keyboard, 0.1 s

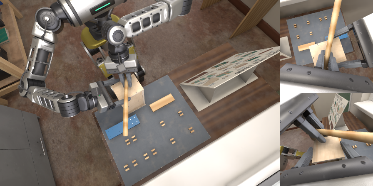R -108 554 218, 75 48 45, 51 1 -86, 86. L -83 531 236, 8 91 -42, -100 9 -1, 13. Base. Camera 806, -6 94 34, 100 6 0

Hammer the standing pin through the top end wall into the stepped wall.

R> x8 L> a2 r27 x13
